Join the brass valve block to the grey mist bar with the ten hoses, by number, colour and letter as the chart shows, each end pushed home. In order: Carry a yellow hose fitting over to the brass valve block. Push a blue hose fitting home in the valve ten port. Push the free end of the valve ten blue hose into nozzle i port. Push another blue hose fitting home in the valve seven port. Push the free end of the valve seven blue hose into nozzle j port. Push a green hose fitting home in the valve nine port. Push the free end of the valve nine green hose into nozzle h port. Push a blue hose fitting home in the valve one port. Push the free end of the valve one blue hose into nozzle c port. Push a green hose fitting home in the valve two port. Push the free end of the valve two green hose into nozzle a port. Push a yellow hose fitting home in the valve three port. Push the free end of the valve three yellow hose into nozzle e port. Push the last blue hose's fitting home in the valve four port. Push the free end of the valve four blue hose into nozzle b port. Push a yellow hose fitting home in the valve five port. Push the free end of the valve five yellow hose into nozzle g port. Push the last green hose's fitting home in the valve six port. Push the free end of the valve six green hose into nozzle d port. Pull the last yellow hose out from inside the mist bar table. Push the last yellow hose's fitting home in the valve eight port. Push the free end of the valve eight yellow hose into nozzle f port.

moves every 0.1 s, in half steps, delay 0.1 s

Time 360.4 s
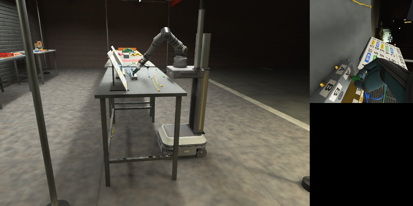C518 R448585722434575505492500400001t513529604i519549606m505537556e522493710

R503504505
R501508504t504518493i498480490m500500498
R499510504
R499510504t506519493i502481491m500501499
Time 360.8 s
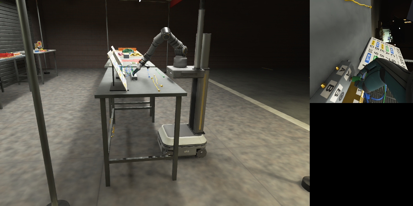C518 R449585722434575505492500400001t511529604i515549606m505537554e522493710

hold
hold
hold
R500504500t505515495i503486495
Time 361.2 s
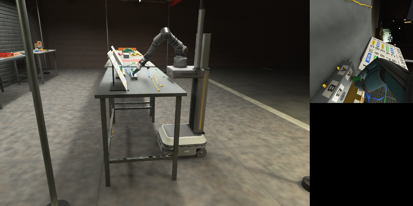C518 R449586722433574505492500400002t511529604i513549605m505538553e521494710

R500502500t502505499i501495499
Rt500499500i500501500
Rt500499500e501506494
R498500500t500498500i499501500
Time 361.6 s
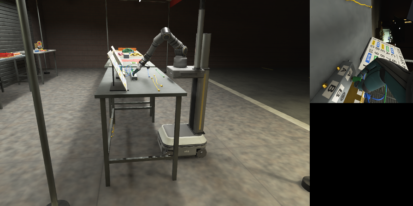C518 R449586722434575506492500400005t511527604i513551605m505538553e522493710

R498496502496500497500t500498500i499502500
R498490502489498494500t501497500i500503500
R497484504481498491500
R497480506475498490500m500500502
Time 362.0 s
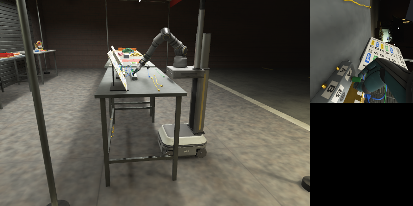C518 R449585722434575504492499400008t511525604i513553605m505538553e521494710

R497480506473500490500i500501500m500499505
R497484506479500491500i500501500m500497505
Rt501500500m500500504
Rm500501503
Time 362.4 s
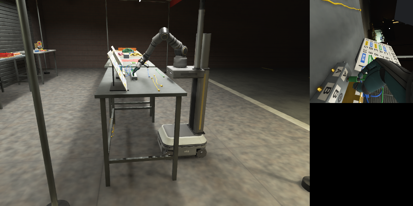C518 R449583722439579494492486401009t512524604i513555605m506536557e519493714

R500498500m500501503
hold
Rm500500502
Rt500502500i500497500m500500502
R500498500t500505500i500495500
R500496500i500495500
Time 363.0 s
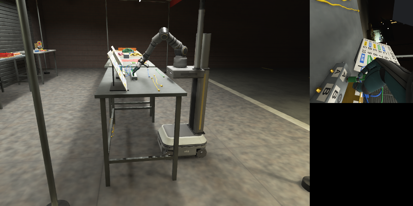C518 R449582722440579492492485401010t513524604i513555605m506537561e518493715

Rt500504500i500495500
Ri500498500
R500498500t501504499i501495499m500500499
Rt501504499m500500498
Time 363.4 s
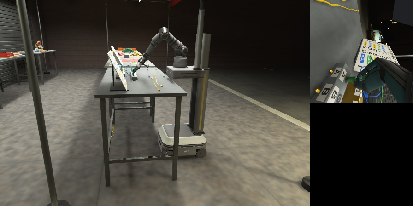C518 R449582722440579492492485401002t513528604i513549606m506537562e518493715

Ri501496499m500500497
Rt500503499
R500504502i500497499m500500498
R499506504m500500498
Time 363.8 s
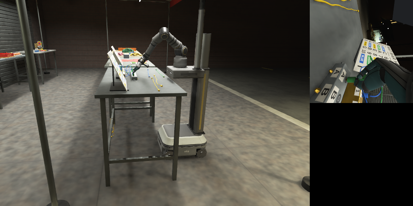C518 R449582722440579492492485401000t513530604i514547605m506537559e519493714

R499510504
R499512506
hold
hold
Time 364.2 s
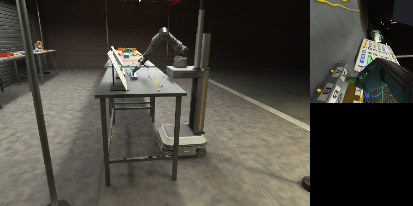C518 R449583722439579492492485401000t511531603i513548605m506537558e518493715

R500508502
hold
hold
R498508502t503505499i501493498
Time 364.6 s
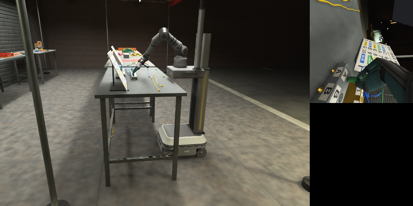C518 R449583723439579492492484402000t510531603i513548605m506537558e518494715

R497510504
R497514504
R499516506
R499520506
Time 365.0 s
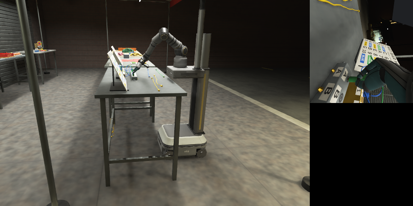C518 R449583723439579492493484402000t510532603i513548606m506537557e517494715

R499522506
R499524506
R497524506
R497518506
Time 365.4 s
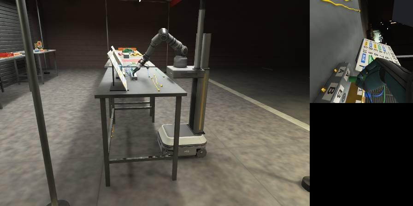C518 R449584723439579492493484402000t510532603i513549606m506537557e517495715

hold
R497510504
R498502502
R498502500
hold
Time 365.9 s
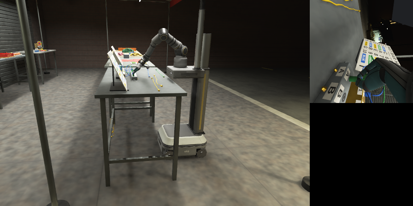C518 R449584723439579492493484402000t510533603i513549606m506537557e516495715

hold
hold
R500500502t502503499i501495498
R500498500t500501500i500498500
R500496500t500499500i500501500
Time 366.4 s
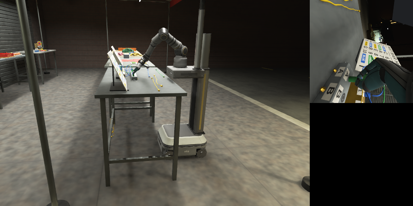C518 R449584723439579492492484402000t511532603i513548606m506537557e517494715

Rt500499500i500502500
R502494502t500498500i500502500
R504492503t500498500i499503500
R510484501t500494500i499507500m500500501e511492496
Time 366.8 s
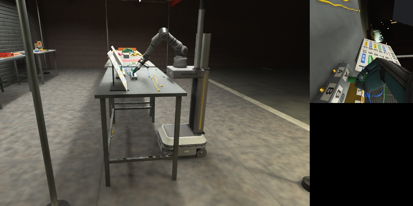C518 R449583723440579492492485401001t510530604i513550606m506537557e517494715

R518472503500498500500t502493501i500508500m500500502
R528434504507490495500i500506500
R536396505516482488500t502496501m500500502
R536382505525470480500t501498500e579428510
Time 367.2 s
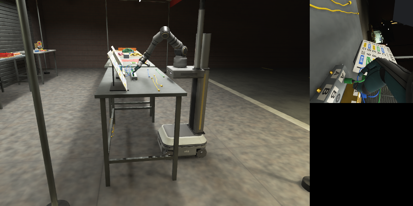C518 R452578723440580492494486401011t512523604i513557606m506537559e520491715

R536390505534460473500m500500502e568446504
R537410508539454467500
R543426510544452464500t500499500
R553442514546450464500m500500501
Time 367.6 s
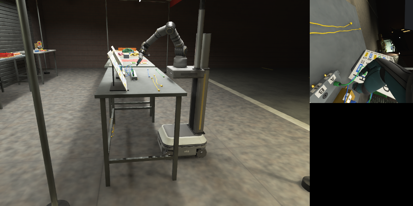C518 R458562724453588496514503401013t512522604i513558606m506537561e531481716

R562456515546450464500
R569468514546450464500
R573478513544450464500
R575486513544450464500
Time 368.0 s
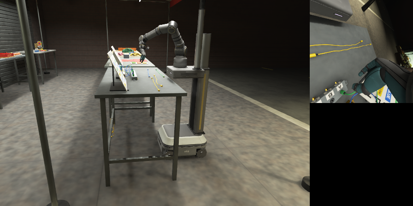C518 R468555726468595507541520411014t512521604i513558606m506537562e536480714

R577492514544450464500
R577496514544450464500e524520459
R577498512546450464500e529522458
R579500512546450464500e533522456
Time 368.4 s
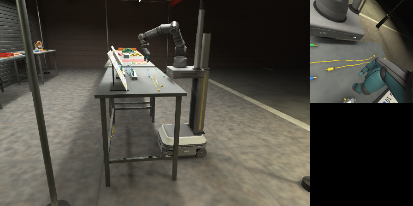C518 R480554728481596522566529431014t512521604i513558606m506537562e539481710

R575504509546450464500
R552518504544450464500
R525538496544450464500
R505558493544450464500
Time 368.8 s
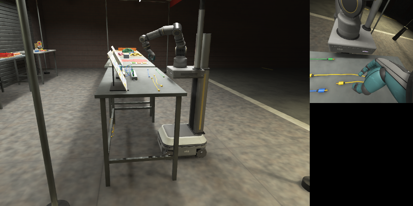C518 R490555730489592539584529454014t512521604i513558606m506537562e545484703

R501574494544450464500
R503582496544450464500
R507588497542450466500
R510602498542452466500e498614443
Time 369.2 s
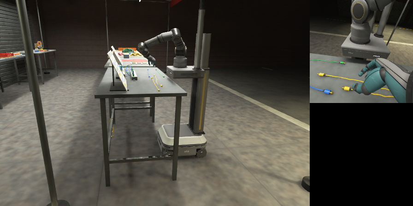C518 R491566729492580559598518489014t512521604i513558606m506537562e541495695

R514614498539454469500e509630443
R516610500530464476500e513628451
R514596502518476485500e515608466
R509570505e511574481
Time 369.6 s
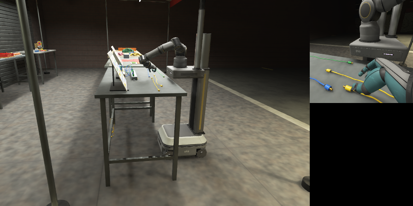C518 R493580729489569571599503511014t512521604i513558606m506537562e542513686

R505548505e505546491
R504526503e503522496
R502512502500500500500e498506500
Re498504500
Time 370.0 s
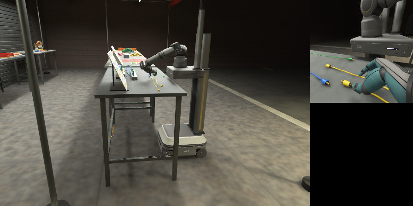C518 R494589730488567573599499517014t512521604i513558606m506537562e543523684

hold
R500500502
hold
R499500504
R498506514500502500500
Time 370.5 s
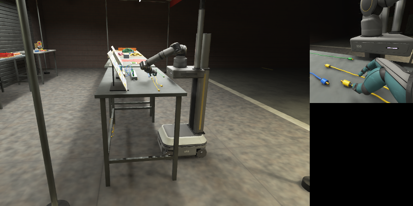C518 R495590730488567573599499517014t512521604i513558606m506537562e543523684

R494512525498504500500
R492520539498506500500
R491526545496508501500
R493530544
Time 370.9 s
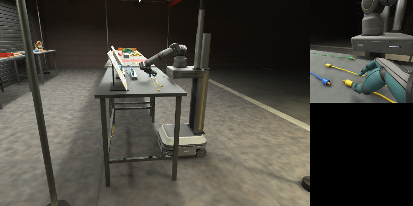C518 R494591733490567573599499515014t512521604i513558606m506537562e541524684

R495530534496506501500
R496526524
R498522514
hold
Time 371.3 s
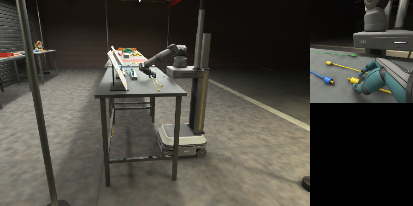C518 R493596738492568572599500511014t512521604i513558606m506537562e537526686

R499508504
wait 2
R499502504t500503500i500496500
Rt500505500i500494500
Ri500493500
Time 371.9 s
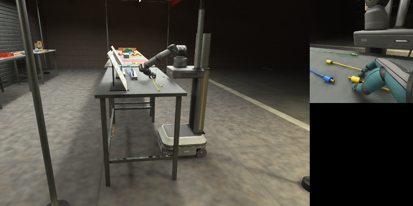C518 R493597739491569572599500511014t513521604i513558606m506537562e537527686

Rt499505500i500493500
Rt500504500i501492499
Rt500504500i501492499
R498500502t499501500i500495499
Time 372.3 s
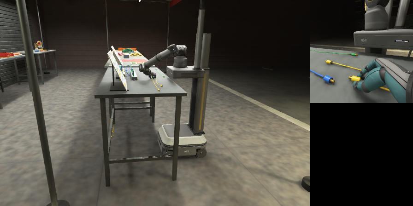C518 R493597739492569572599500511005t513527605i513551606m506537562e537527686

R497494504t500507498i501491497m500500499
R497484504t500513495i502485494m500500497
R500472502t501515494
R500462502t501510497i502491497m500500497
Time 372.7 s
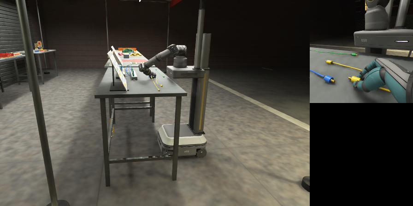C518 R493597739492569572599500511003t513527605i513548606m506537561e537527686

R500458502t501508498i501493498m500500497
R500468502
R500480502m500500497
hold
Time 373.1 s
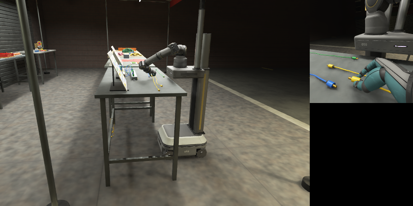C518 R493591739491569572599500511003t513527604i513549606m506537557e538524686

hold
Rm500500498
hold
R498498502t501509498i501491497
R494488501t501510497
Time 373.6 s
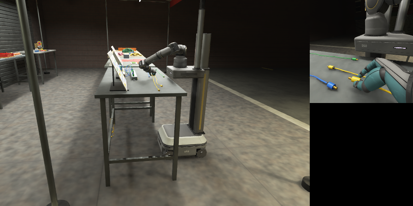C518 R493590739492569572599500511003t513527604i513549606m506537554e538523686

R486472502i502490496m500501499
R467432501495508507500
R451396501489520517500
R443384504481532530500
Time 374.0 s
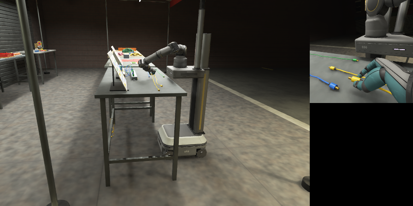C518 R492588739491569572599500511003t513527604i513549606m506538553e538521686

R445392506476542539500t501511497
R448412508473548545500t502513496i502488496
R446426508471550546500t501511497i501490497
R438442507471550546500t502512496i502488496
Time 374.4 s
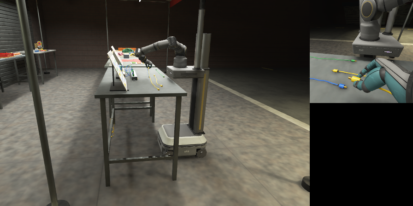C518 R484572739492574567599515495003t513527604i514549606m506538553e533510691

R430456506471550546500t502509497i501490496
R424468505471550546500
R422476505469550548500
R421480502469550548500t501512496i501489496
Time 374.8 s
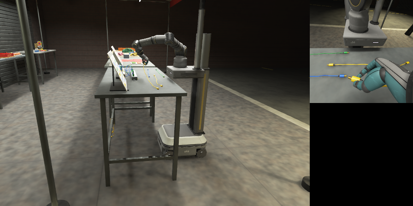C518 R475563739490582557587535465003t513528604i514549606m506538553e528503697

R421482502469550548500t501514495i502487495
R421484502471550548500t502516494i503485494
R421486502471552548500t502517494i503483493
R421486500471550548500t502519493i503481492
